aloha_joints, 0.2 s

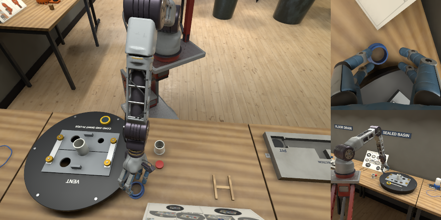R joints 42 59 97 -3 -2 30, 688 -455 75, 33 -29 -90, 28 -88 39, 57, tips 18 -36 146, 18 36 146, -18 36 146, -18 -36 147. Torso joints 564. Base. Camera 968 -509 836, -55 36 -75, 52 85 3
[0.730, 1.029, 1.700, -0.044, -0.041, 0.527, 0.45, 0.018, -0.036, 0.146, 0.018, 0.036, 0.146, -0.018, 0.036, 0.146, -0.018, -0.036, 0.147, 0.564, 0.000, 0.000, 0.000]

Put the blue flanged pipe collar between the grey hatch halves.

[0.729, 1.099, 1.479, -0.001, 0.354, 0.485, 0.45, 0.018, -0.036, 0.146, 0.018, 0.036, 0.146, -0.018, 0.036, 0.147, -0.018, -0.036, 0.147, 0.564, 0.000, 0.000, 0.000]
